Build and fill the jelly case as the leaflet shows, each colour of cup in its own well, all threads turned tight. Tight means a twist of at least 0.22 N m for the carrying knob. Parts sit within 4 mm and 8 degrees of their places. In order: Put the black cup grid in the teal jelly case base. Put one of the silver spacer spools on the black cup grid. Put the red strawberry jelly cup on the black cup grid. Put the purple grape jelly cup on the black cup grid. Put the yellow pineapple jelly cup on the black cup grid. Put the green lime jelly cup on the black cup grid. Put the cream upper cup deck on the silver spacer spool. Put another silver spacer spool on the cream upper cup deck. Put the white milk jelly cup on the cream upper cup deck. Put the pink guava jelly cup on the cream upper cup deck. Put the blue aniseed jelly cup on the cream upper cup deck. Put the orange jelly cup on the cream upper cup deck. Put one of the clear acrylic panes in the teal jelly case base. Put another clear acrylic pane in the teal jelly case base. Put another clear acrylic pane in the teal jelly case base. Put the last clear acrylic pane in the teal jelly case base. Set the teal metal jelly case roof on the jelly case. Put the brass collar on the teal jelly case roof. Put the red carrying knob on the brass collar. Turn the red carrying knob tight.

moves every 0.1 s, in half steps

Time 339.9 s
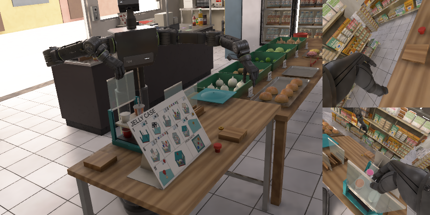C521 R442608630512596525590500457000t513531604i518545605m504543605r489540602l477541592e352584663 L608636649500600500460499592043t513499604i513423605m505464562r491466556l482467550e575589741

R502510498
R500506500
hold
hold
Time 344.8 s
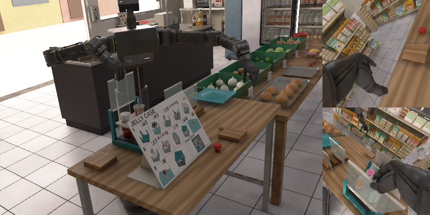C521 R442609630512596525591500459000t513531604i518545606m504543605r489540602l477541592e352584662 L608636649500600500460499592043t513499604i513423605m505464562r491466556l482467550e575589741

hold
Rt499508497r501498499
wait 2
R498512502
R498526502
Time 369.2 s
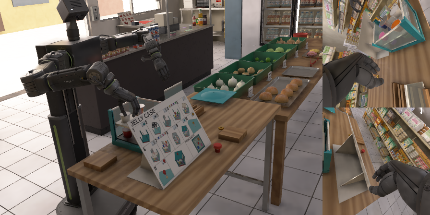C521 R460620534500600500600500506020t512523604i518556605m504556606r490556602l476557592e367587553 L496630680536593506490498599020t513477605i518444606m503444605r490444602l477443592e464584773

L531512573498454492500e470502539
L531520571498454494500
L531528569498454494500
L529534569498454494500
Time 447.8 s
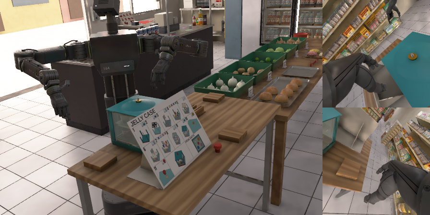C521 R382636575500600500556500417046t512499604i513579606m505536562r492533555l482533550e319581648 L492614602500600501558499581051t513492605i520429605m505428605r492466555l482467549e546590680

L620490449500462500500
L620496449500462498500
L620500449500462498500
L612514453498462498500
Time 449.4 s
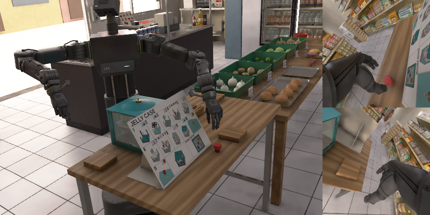C521 R383636575500600500556500417046t512499604i513579606m505536562r492533555l482533550e319581648 L548661577499600501472499596054t513494605i520427605m505427605r492466556l482467550e540606674

L535588486500472498500e450532456
L520558493498482498500e465522468
Le481512483
hold
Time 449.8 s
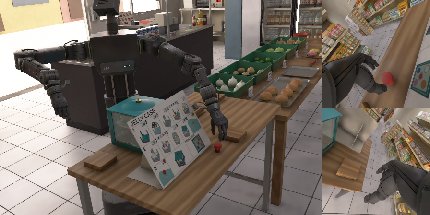C521 R383636575500600500556500417046t512499604i513579606m505536562r492533555l482533550e319581648 L553673575500600501460499592054t513494605i520427605m505427605r492466556l482467550e534610669

L498502502
L498500502
hold
L498504502
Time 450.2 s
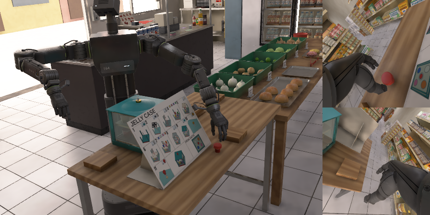C521 R383636575500600500556500417046t512499604i513579606m505536562r492533555l482533550e319581648 L553673575500600500460500592054t513494605i520427605m505427605r492466556l482467550e534610669

L498514502
L498528502
L496540502
L496544502t500498500i500501500m500501500
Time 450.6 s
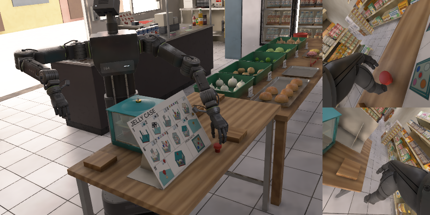C521 R383636575500600500556500417046t512499604i513579606m505536562r492533555l482533550e319581648 L553677575500600500460500592054t513494605i520427605m505427605r492466556l482467550e532612668

L498540502t500493500i500503500m500504500r500500498l500500499
L498532502t500495500i500505500m500505500r499500500
L498524502t500496500i500505500m500505500
L498514502t500497500i500502500m500502500r499500500
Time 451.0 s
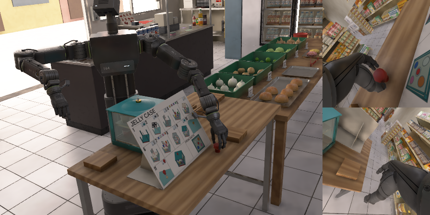C521 R383636575500600500556500417046t512499604i513579606m505536562r492533555l482533550e319581648 L553684575500600500460500592044t513489605i520432605m505432605r491466555l482467550e528615665

L498506504t500499500i500502500m500501500
Lt500496500i500502500m500503500
Lt500501500i500501500m500501500r501500500
Lt500496500i500505500m500505500l500500501
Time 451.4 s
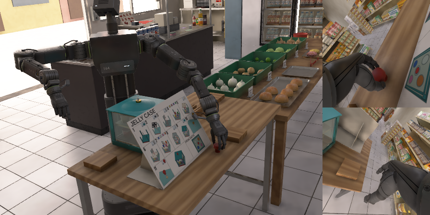C521 R383636575500600500556500417046t512499604i513579606m505536562r492533555l482533550e319581648 L553685575500600500460500592039t513486605i520434605m505434605r491466555l482467550e527616665

Lt500496500i500505500m500505500
Li500505500m500505500
Lt500499500i500501500m500501500
Lt500493499i500502500m500502499r500500499l500500499
Lt501488498i499505499m500505498r500500497l501500498
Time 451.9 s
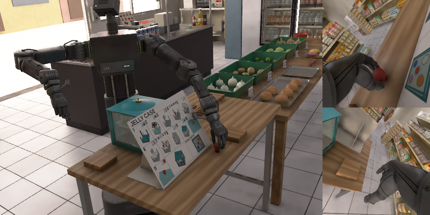C521 R383636575500600500556500417046t512499604i513579606m505536562r492533555l482533550e319581648 L553685575500600500460500592035t513485605i520437606m505437606r492466555l482467550e527616665

Lt501485497i499506499m500506498
Lt501487497i499507498l501500498
Lt501486497i500508498m500508498r500500498l501500498
Lr500500498
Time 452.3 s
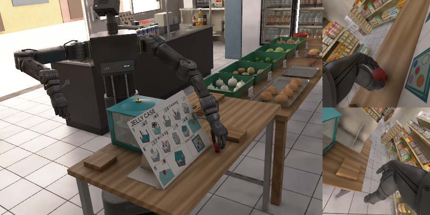C521 R383636575500600500556500417046t512499604i513579606m505536562r492533555l482533550e319581648 L553685575500600500460500592033t513484604i520438605m505438605r492466552l483467548e527616665

Lr500500498l500500498
hold
Lr499500498l500500498
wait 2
Lr500499498l500499499
hold
L498496504
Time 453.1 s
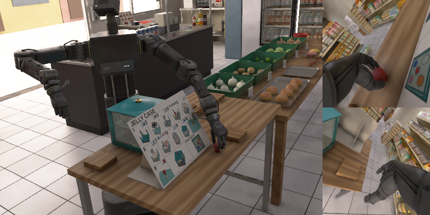C521 R383636575500600500556500417046t512499604i513579606m505536562r492533555l482533550e319581648 L553685575500600500460500592033t513484604i521438605m505438605r492466548l482466544e527616665

hold
Lr500499499l500499499
hold
hold
L494480504
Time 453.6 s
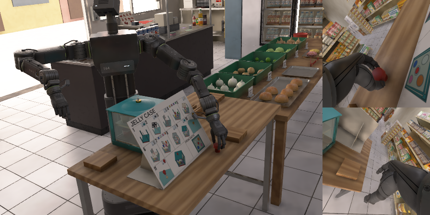C521 R383636575500600500556500417046t512499604i513579606m505536562r492533555l482533550e319581648 L553685575500600500460500592033t513484604i521438605m505438605r492465547l482465543e527616665

L490460506500502500500
L483432511500508500500
L473408517500512500500
L465390520500516500500
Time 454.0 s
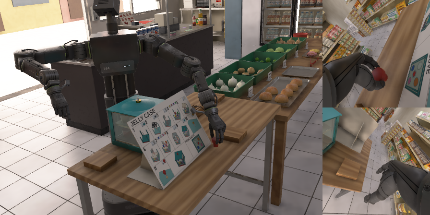C521 R383636575500600500556500417046t512499604i513579606m505536562r492533555l482533550e319581648 L550675576500600500463500593033t513484604i521438605m505438605r492465547l482465543e534612670

L459380522500520502500
L455374522500522502500
L453374522500522502500
L453372522502522500500e527446521
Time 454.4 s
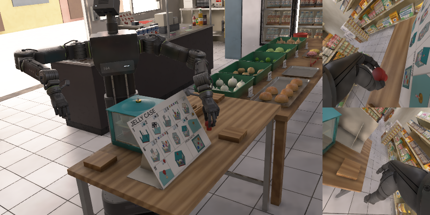C521 R383636575500600500556500417046t512499604i513579606m505536562r492533555l482533550e319581648 L543655579500600500474500597033t513484604i521438605m505438605r492465547l482465543e542604677

L455372522502522500500e521448517
L455372524502522500500
L455372524500522502500
L455372524500522502500
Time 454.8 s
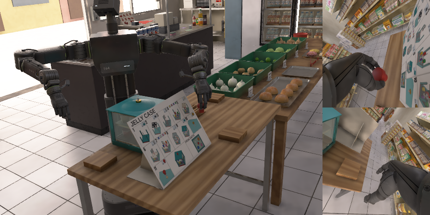C521 R383636575500600500556500417046t512499604i513579606m505536562r492533555l482533550e319581648 L535633582501600500486500599033t513484604i521438605m505438605r492465547l482465543e546596680

L453374522502522502500
L451378524502522500500
L445386526500522500500e500446492
Re504500496 L428410533500522500500e504440502
